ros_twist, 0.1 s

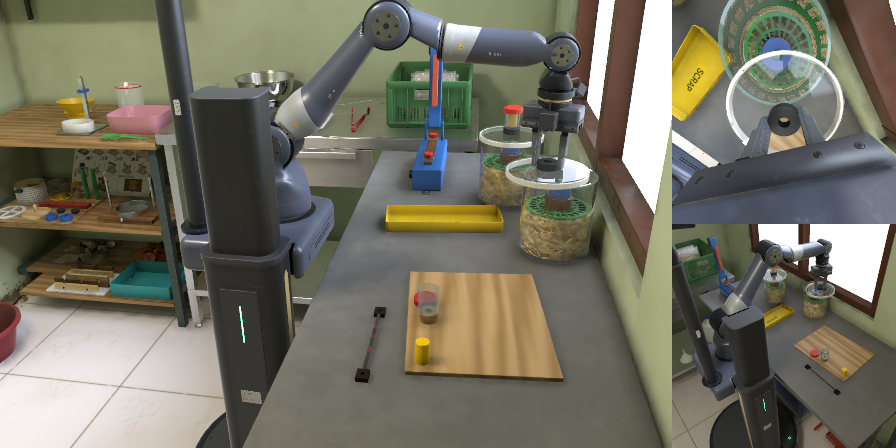R 75 -594 239, 0 1 -100, -32 -95 -1, 40. Base. Camera -1236 -492 681, 88 24 -41, 25 -97 -5

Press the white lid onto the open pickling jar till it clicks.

twist: {linear: {x: 0.157, y: -0.090, z: -0.030}, angular: {x: 0.00, y: 0.00, z: 0.00}}
gripper: {position: 0.030}
cmd_vel: {linear: {x: 0.000, y: 0.000}, angular: {z: 0.00}}
